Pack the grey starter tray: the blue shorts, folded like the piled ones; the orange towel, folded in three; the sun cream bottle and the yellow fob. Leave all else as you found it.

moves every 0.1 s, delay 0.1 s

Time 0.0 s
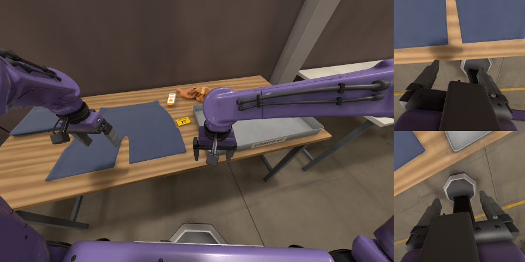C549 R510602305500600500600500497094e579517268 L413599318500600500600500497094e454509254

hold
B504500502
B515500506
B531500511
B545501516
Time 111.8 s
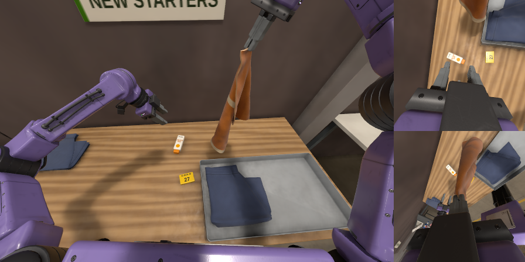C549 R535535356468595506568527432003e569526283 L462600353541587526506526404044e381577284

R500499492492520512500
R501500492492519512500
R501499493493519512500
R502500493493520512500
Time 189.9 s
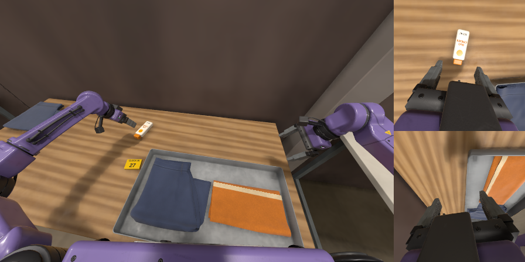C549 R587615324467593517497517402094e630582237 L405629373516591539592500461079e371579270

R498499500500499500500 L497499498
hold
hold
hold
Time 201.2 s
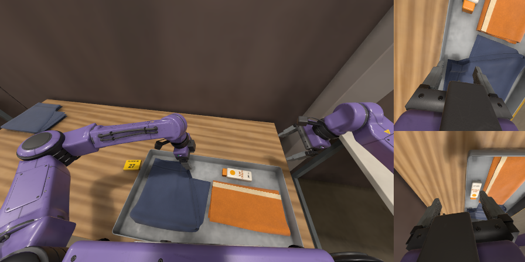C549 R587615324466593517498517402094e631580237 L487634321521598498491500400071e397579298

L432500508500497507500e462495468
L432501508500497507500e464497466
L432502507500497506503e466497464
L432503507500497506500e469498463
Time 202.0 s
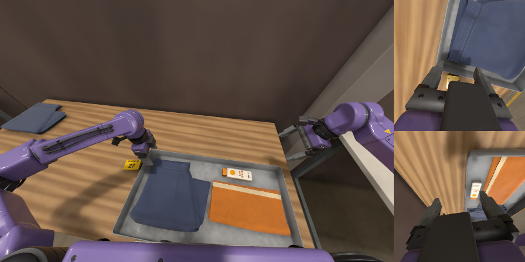C549 R587615324466593517498517402094e631580237 L443635326509600500498500400078e374577275

L432509507500497507500
L437517506500497506500
L444525506
L457531504500499503500
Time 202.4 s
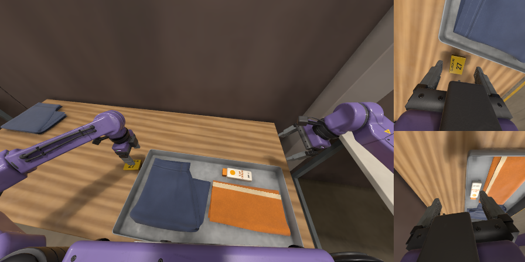C549 R587615324466593517498517402094e631580237 L424638328502600500501500400077e368577265

L470529503
L484520501
L493510501
hold
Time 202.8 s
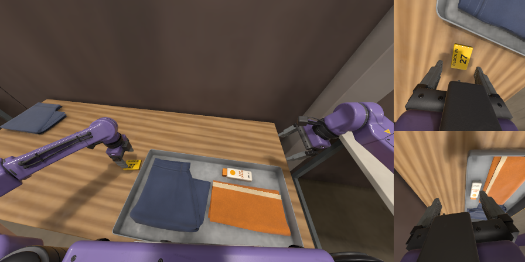C549 R587615324466593517498517402094e631580236 L412647330500600500502500400077e367579260

hold
hold
L500507499
L501515499500500500497
L502527498
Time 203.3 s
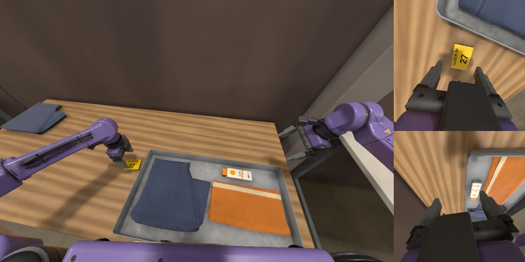C549 R587615324466593517498517402094e631580237 L412648330500600500502500400077e367579260

L503535498500501500500e502509504
L502535498e502510504
L502529498e502511503
L501517499e501505502
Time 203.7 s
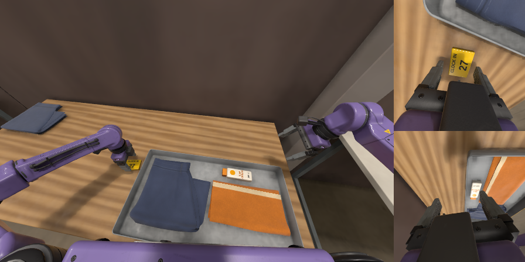C549 R587615324467593517498517402094e631580237 L412658329500600500502500400074e367581262

hold
hold
L500500500500501500496
hold
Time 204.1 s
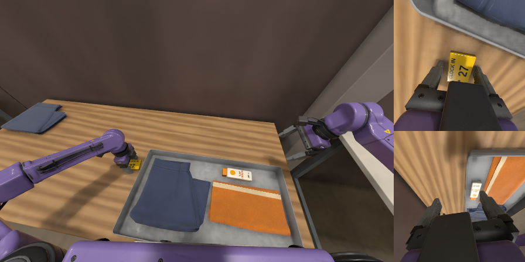C549 R587615324466593517498517402094e631580237 L413662329500600500501500400074e368583262

L500500500500500500496
L500500500500500500496
L500500500500500500496
L500500500500500500496
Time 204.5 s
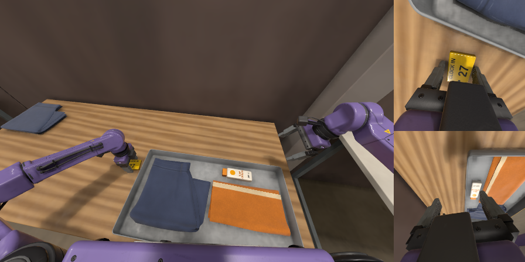C549 R587615324467593517498517402094e631580237 L413662329500600500501500400066e368583262

L500500500500500500496
L500500500500500500496
L500500500500500500496
L500500500500500500496
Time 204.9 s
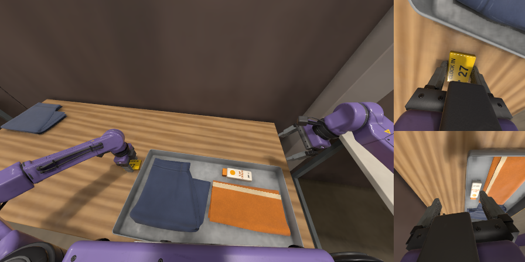C549 R587615324467593517498517402094e631580237 L413663329500600500501500400058e368583262

L500500500500500500496
L500500500500500500496
hold
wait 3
L500490500
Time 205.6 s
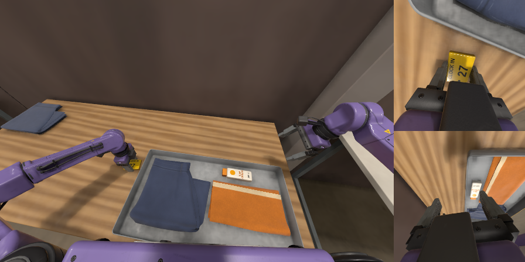C549 R587615324466593517498517402094e631580237 L413663329500600500501500400054e368583262

L500479500
L502463500
L505453499
L516450499500501500500
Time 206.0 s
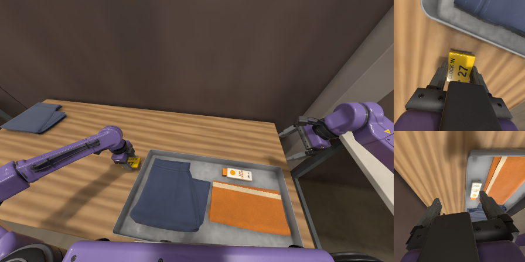C549 R587615324467593517498517402094e631580236 L413655329500600500501500400054e367581261

L529455498
L543467497499502500500
L552480496499503500500e513499528
L557490496
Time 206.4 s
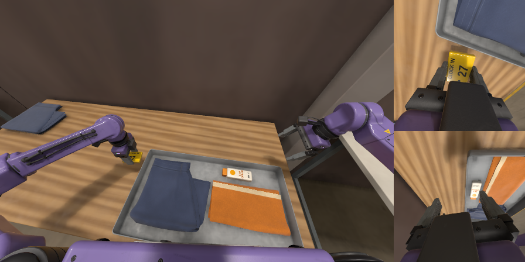C549 R587615324467593517498517402094e631580237 L420642328500600501500501400054e368578263

L559497495500504500500
L559499495500504500500
L560500494500504499500e525501537
L560500495500504499500e527501537
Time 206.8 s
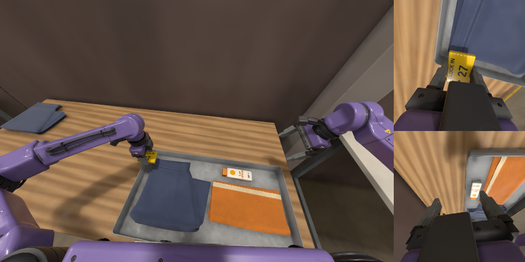C549 R587615324467593517498517402094e631580237 L442640327499600500495500400054e374578275

L560501494500504499500e531501537
L559501494500504500500e535501537
L559501494500504500500e539501536
L559501494
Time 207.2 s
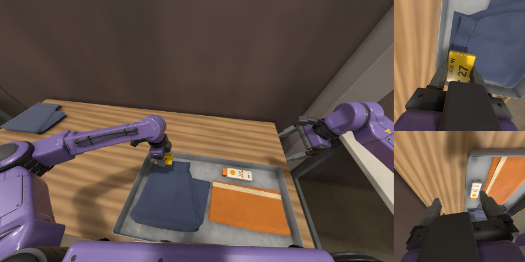C549 R587615324467593517498517402094e631580237 L461640325499600499491499400054e384578288

L559501494501503499500
L559501494501504499500e547501529
L559502494501504499500e548502526
L559504494500503499500e549503523
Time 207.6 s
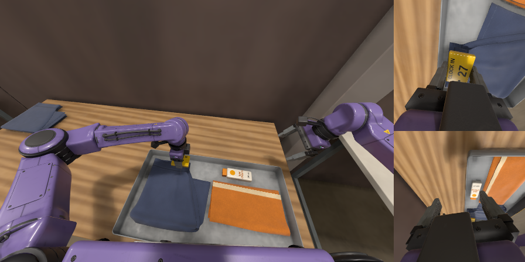C549 R587615324467593517498517402094e631580237 L481641323499600500487500401054e399578299

L558508494500502499500e552504520
L556514494500502499500e551509516
L553522495e549514512
L541534496500502499500e540521507
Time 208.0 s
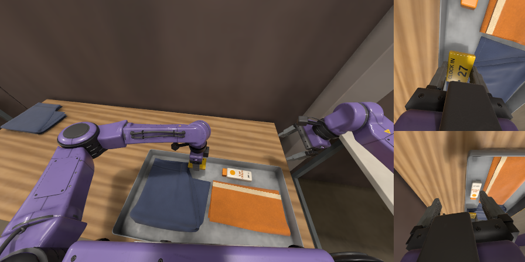C549 R587615324467593517498517402094e631580237 L500644321499600500484499401054e416579306

L527544498e527527502
L513544499e516528499
L504538500e508523498
L500524501e503515498
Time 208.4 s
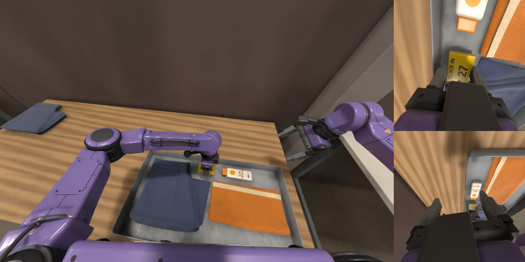C549 R587615324467593517498517402094e631580236 L509657320500600499483499402054e427586307

L499512501501500500500
hold
hold
hold
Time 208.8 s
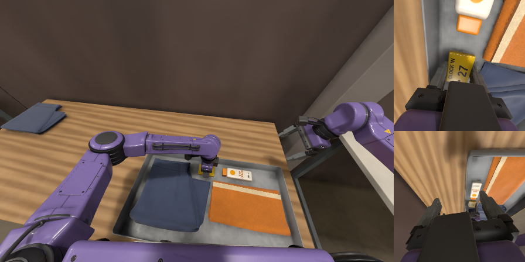C549 R587615324467593517498517402094e631580237 L509661320500600500483500402054e428590307

hold
L500500500500500500510
L500500500500500500509
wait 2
L499494499
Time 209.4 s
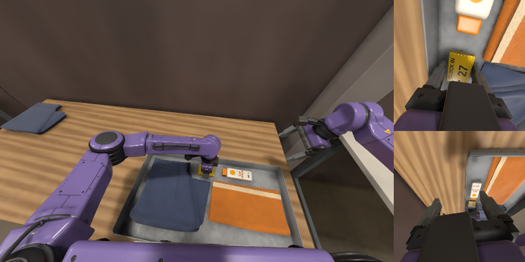C549 R587615324466593517498517402094e631580237 L509661320500600500483500402063e428590307

L499484499
L498469499e495483502
L497455500e492476502
L492445500500499500500e486469501
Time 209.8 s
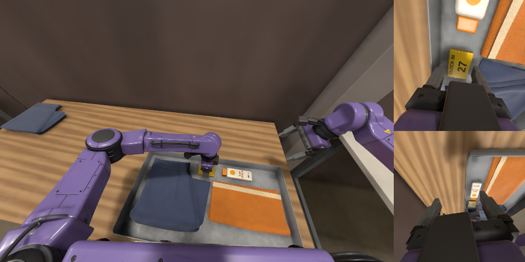C549 R587615324466593517498517402094e631580236 L509655320500600500483500402063e427587307

L485441500500498499500e482465500
L475443501500496498507e470466495
L466447502499494497500e462472491
L458453503499493496506e454478486
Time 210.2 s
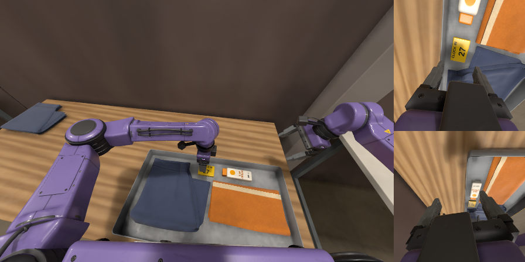C549 R587615324466593517498517402094e631580237 L505639320501600501484501401070e421577307

L453458504499493495500e449482481
L448464505499493495504e446486476
L445469505499493495500e444492471
L442474506499493496504
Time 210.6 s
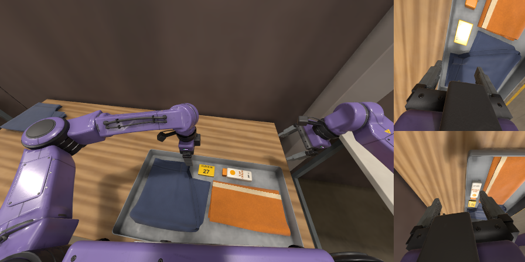C549 R587615324466593517498517402094e631580237 L488623321507600501493501400080e405570302

L440478506499494496500
L439482507499494496504
L438486507499494496500e456503459
L438489507499494497504e461507459
